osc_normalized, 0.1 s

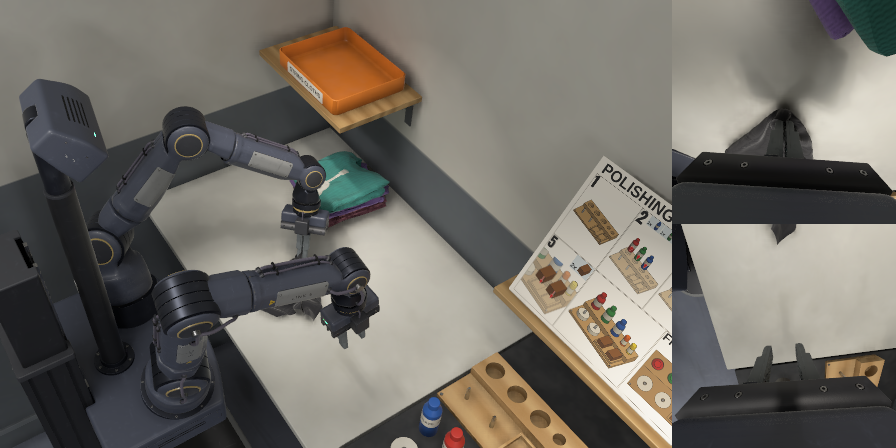R 385 -341 162, 10 0 -99, 99 0 10, 32. L 479 8 36, -21 -21 -95, 70 -71 0, 2. Base. Camera -160 -1043 1404, 40 57 -72, 83 -55 3

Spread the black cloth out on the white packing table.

[0.000, 0.000, 0.000, 0.000, 0.000, 0.000, 0.41, 0.005, 0.003, -0.004, 0.000, 0.000, 0.000, 0.97, 0.000, 0.000, 0.000]
